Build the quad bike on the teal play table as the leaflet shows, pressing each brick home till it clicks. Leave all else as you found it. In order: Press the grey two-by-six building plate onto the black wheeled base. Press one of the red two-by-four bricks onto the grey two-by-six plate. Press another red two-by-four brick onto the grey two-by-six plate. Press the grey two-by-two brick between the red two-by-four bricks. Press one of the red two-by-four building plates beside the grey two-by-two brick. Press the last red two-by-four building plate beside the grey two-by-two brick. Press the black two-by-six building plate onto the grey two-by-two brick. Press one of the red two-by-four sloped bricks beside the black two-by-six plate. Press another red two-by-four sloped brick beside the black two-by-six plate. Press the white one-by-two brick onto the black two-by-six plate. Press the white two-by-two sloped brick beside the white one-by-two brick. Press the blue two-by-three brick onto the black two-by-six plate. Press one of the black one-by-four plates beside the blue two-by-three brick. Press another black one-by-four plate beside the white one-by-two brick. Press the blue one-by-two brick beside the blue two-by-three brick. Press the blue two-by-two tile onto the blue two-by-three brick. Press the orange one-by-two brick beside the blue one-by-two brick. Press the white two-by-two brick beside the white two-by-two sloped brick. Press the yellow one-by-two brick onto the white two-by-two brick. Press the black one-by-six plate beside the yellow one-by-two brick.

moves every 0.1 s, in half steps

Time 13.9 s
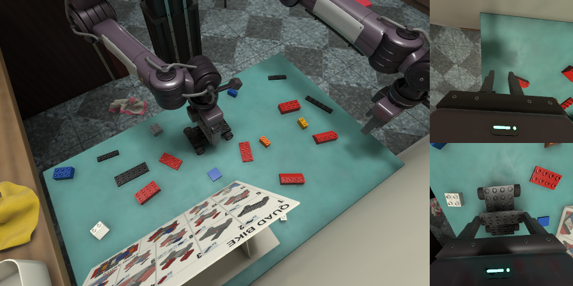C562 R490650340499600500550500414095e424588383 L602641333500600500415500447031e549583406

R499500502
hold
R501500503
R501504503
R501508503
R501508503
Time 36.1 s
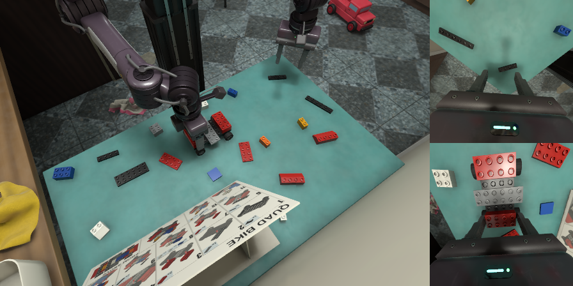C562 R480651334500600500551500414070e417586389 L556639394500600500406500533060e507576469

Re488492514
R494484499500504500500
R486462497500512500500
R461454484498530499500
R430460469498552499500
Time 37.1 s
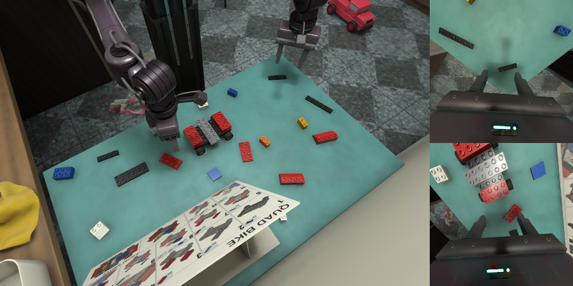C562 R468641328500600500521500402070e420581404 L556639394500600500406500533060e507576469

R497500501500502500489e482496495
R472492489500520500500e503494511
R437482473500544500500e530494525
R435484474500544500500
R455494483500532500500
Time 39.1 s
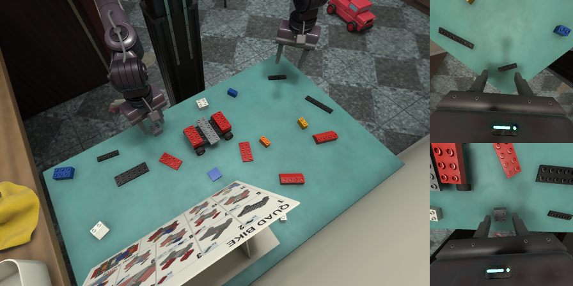C562 R449652345500600500422500438047e418567423 L556639394500600500406500533060e507576469

hold
hold
hold
hold
R501512503
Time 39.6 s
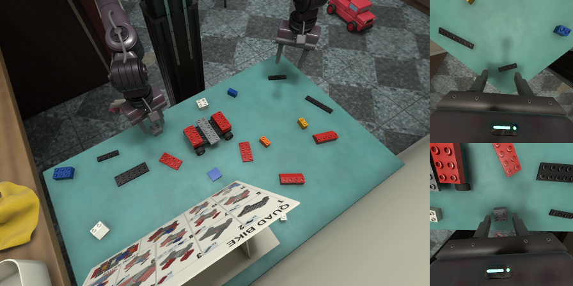C562 R449653345500600500422500438047e419567424 L556639394500600500406500533060e507576469

R501524503498502499500e497504496
R502528501e498506495
R499524502e505506496
R500512500500500500500e506504497
R499504502
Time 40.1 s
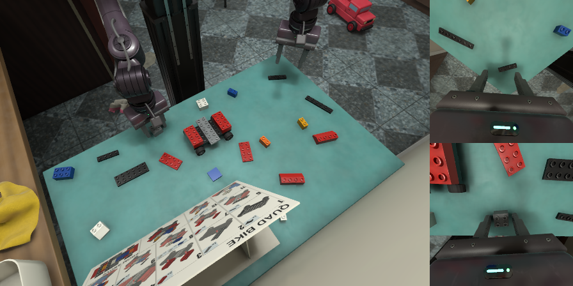C562 R450658345500600500421500438047e419568423 L556639394500600500406500533060e507576469

hold
R499500502500500500472
hold
hold
hold
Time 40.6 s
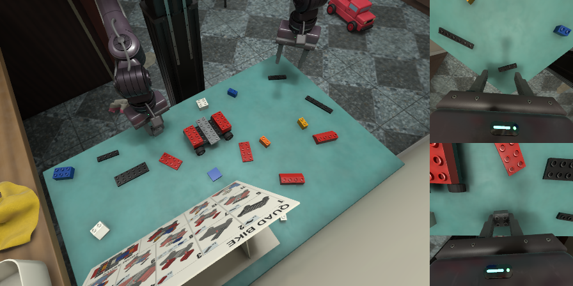C562 R450659345500600500421500439031e419568423 L556639394500600500406500533060e507576469

hold
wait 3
R503476499500502500500
R507452499
R525434495500504500500
R549428493500506500500
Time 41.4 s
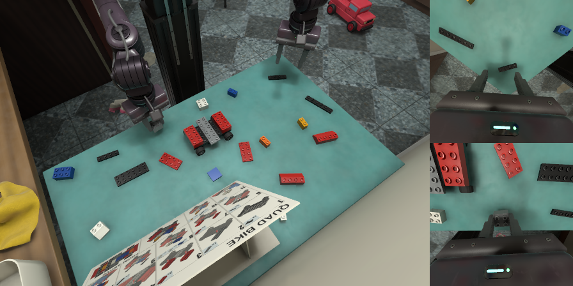C562 R451652345500600500420500440030e413567421 L556639394500600500406500533060e507576469

R581440489501508498500
R602462487501508498500
R610482486502508501500
R610496486502508501500
R601508489501508498500
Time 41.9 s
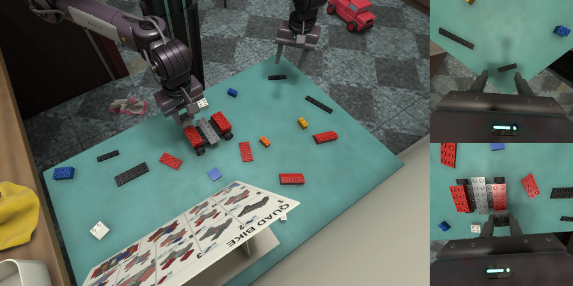C562 R478641342499600500416499446030e403580388 L555639393500600500406500533060e507576469

R584518491499506497500
R552526496499504497500
R523528499
R507520499
R502506501500500500500
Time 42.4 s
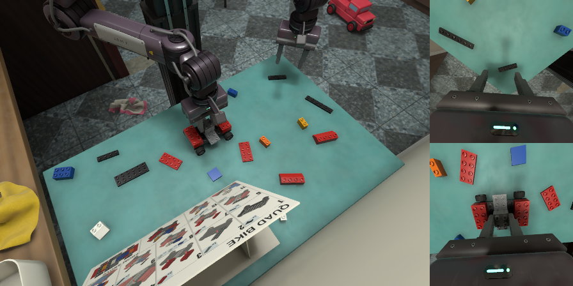C562 R490647340500600500414500449030e413586383 L556639394500600500406500533060e507576469

hold
hold
R498504499
R498508499
R499508502
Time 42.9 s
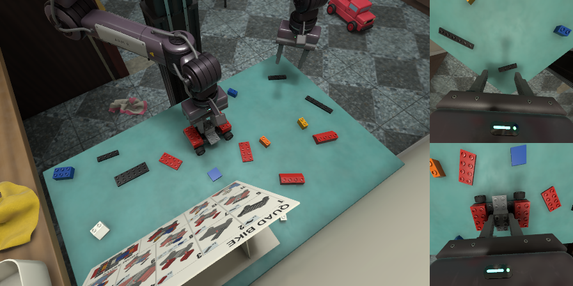C562 R490648340500600500414500449030e413586383 L556639394500600500406500533060e507576469

R499508502
R499514502
R497522501
R496524500
hold
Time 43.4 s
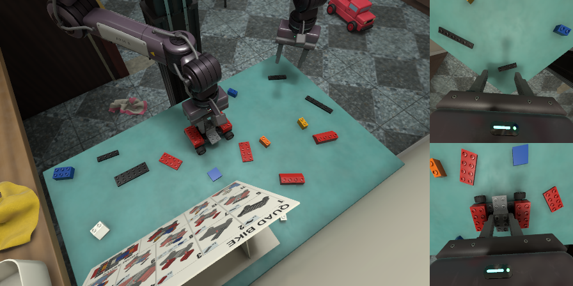C562 R491648340501600500414501449030e414586384 L555639394500600500406500533060e507576469

R496516500
R496510500
R496508500
hold
hold
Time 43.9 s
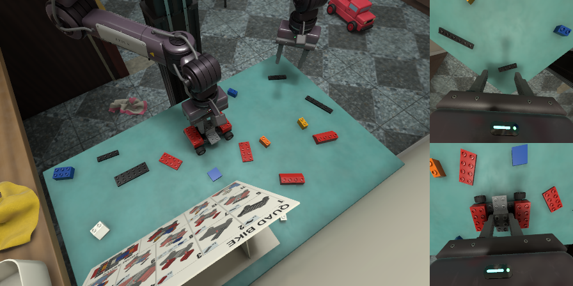C562 R491648340501600500414500449030e413586384 L556639394500600500406500533060e507576469

R497504501
R497500501
R497498501
hold
hold
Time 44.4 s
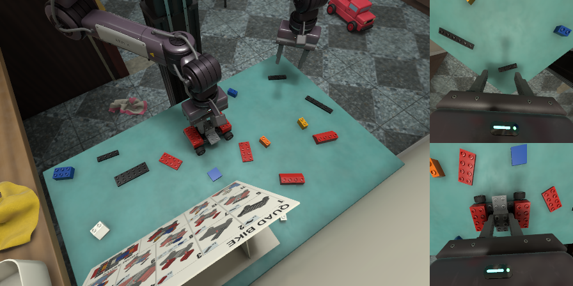C562 R490648340500600500414500449030e413586384 L556639393500600500406500533060e507576469

R499498502498500499500
R501498503496500498500
R499502502496500498500
R497506501
R499514502
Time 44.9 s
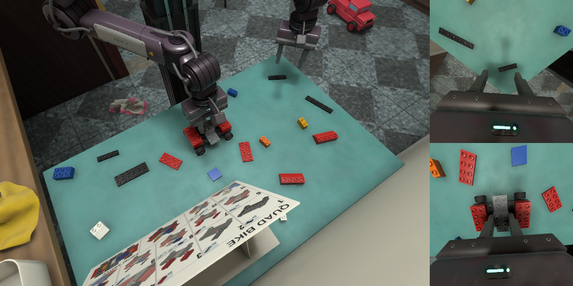C562 R491648340501600498414500449030e412585383 L556639394500600500406500533060e507576469

R499520502
R497518501
R497514501
R497508501
R496502500
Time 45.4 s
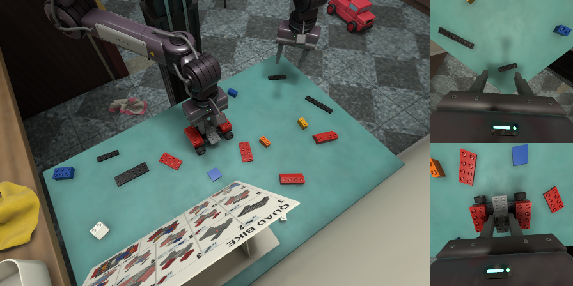C562 R491649340501600498414500449030e413585384 L556639394500600500406500533060e507576469

R497500501
hold
hold
hold
hold
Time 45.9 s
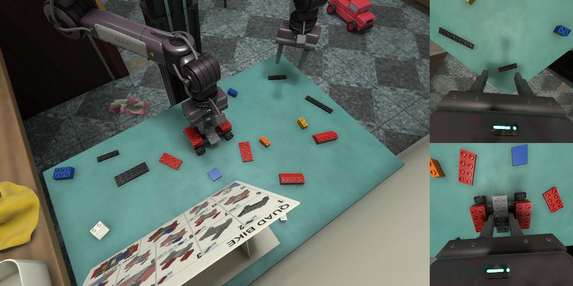C562 R491649340501600498414500449030e413585384 L556639394500600500406500533060e507576469

R497500501
hold
R499500502500500500510
R499500502500500500509
hold
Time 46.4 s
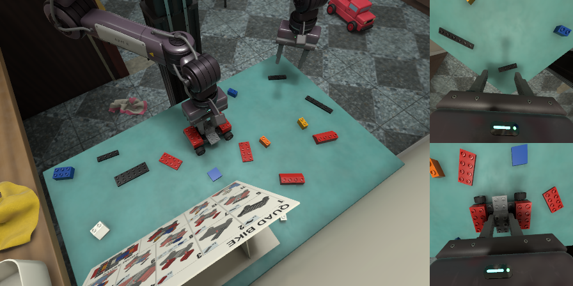C562 R491649340501600498414500449030e413585384 L556639394500600500406500533060e507576469

hold
hold
hold
R499486502
R499466502
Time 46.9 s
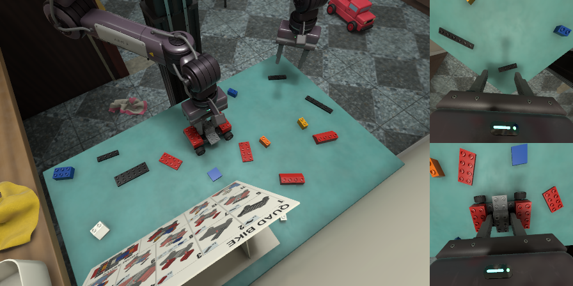C562 R491648340501600498414500449039e412585383 L556639394500600500406500533060e507576469

R494458494500488500500
R483468486500464500500
R472482480500446500540
R468494478500438500500
R467500478500436500500
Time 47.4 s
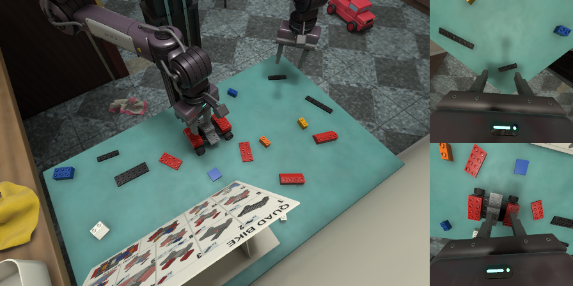C562 R486641336502600499437500422039e411584388 L556639394500600500406500533060e507576469

R467504478500434500500
R466504475499434502500
R466504475499434502500
R466504475500434500500
R467506478500436500500
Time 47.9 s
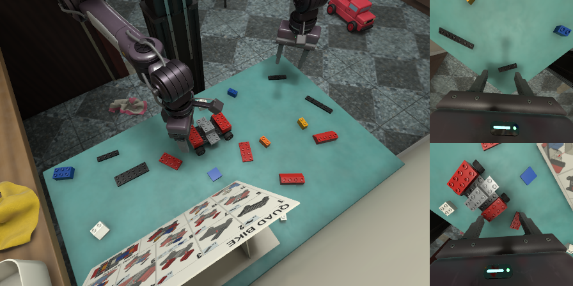C562 R476642329502600500495500400079e417583398 L556639394500600500406500533060e507576469

R467508478499436502500
R468508476499434502500
R468510476499434502500
R468512476499436502500
R469516477499436502500
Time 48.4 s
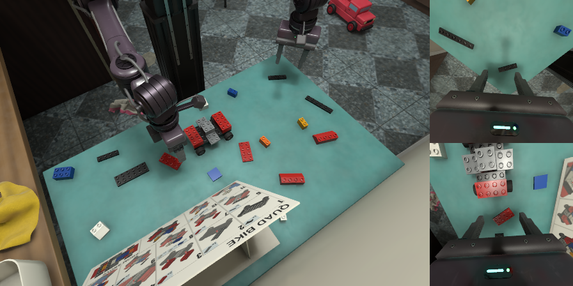C562 R468645322501600500554500416079e424584400 L556639394500600500406500533060e507576469

R470520479500436500500
R476526485498440499500
R487530491498452499500
R493524496499468502500
hold
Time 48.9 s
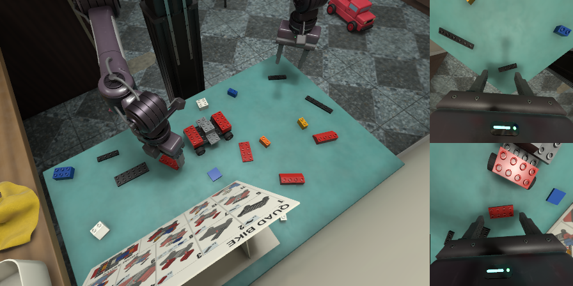C562 R463652318500600500588500452079e424585396 L556639394500600500406500533060e507576469

hold
hold
hold
hold
R501514503 L489498483500508500520
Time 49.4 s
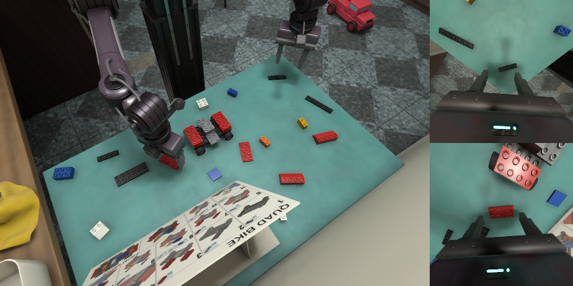C562 R463652318500600500588500452079e424585396 L556639394500600500406500533060e507576469

R501530503501498498500 L476500460500518500500
R501534503 L465506438500530500500
R499528502498500499500 L456510422500538500500
R499516502 L449514409500542500500
L446518403500546500500
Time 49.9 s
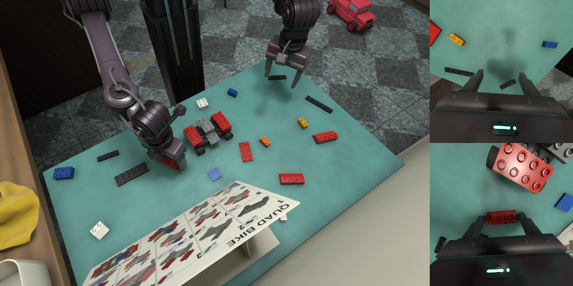C562 R463660319500600500588500453079e419585393 L546641375500600500419500559080e522584462

L444520402500546500500
L444518402499546502500
L444518402497546501500
R499500502 L444518402497546501500
L444518402499546502500
